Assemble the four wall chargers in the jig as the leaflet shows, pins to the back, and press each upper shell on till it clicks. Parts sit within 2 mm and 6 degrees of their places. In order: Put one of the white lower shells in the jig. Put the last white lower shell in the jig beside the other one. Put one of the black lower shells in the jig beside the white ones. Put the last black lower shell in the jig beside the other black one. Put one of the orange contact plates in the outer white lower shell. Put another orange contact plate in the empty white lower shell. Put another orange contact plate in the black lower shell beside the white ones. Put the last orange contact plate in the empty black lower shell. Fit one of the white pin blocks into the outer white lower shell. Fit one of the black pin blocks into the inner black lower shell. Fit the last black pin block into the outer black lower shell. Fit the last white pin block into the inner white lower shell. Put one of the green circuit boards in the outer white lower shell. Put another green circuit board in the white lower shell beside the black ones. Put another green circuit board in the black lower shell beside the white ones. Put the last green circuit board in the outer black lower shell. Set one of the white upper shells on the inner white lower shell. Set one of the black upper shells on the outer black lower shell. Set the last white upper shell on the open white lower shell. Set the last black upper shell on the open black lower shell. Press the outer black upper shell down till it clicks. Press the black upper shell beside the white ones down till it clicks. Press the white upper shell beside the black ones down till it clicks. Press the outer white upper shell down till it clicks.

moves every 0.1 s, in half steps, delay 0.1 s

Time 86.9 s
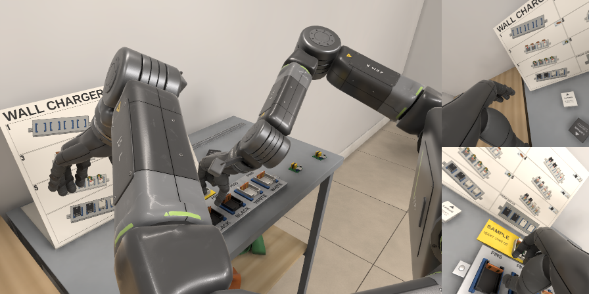C529 R495619405490599507432488572023t515520625i515573626m506543572r490541561l478541556e556545447 L452583354500600501591500458096t515512623i521394624m504394625r487393622l472396602e499557272

R562494618498452497500r499500502l500500501e638510625
R560498612498448497500e653518612
R560500609499446496500r500500502e660528595
R558498609499444496500l501499501e664536575
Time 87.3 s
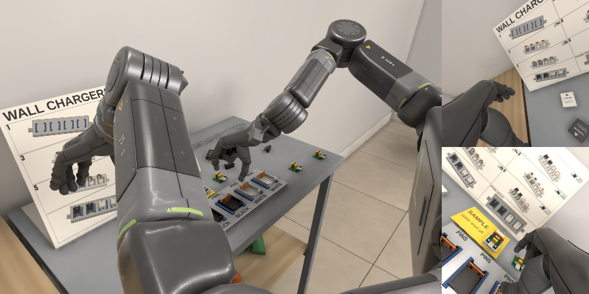C529 R507618427491600502413491548037t515511625i515582626m506543574r490541564l478541558e582545471 L453583355500600500591500458096t515512623i521394624m504394625r487393622l472396602e499557272

R555498606500444497500r500499501e657538555
R553498599500446497500r500499501
R549498593500448497500l500499501
R545496588500450497500
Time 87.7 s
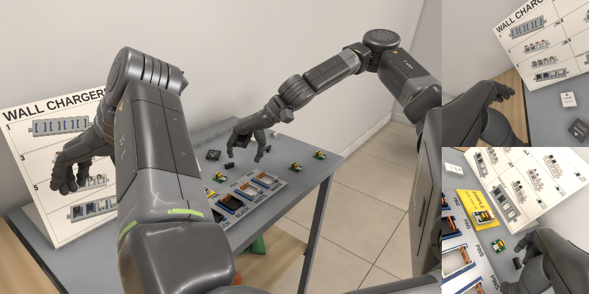C529 R519618450493600499401494509037t515511625i515583626m506543574r490540566l479540559e618555483 L453583355500600500591500458096t515512623i521394624m504394625r487393622l472396602e499557272

R544498586502450496500e573552510
R545498588502450496500e555560508
R549500593502448496500e543556506
R551498596503446498500e527536503
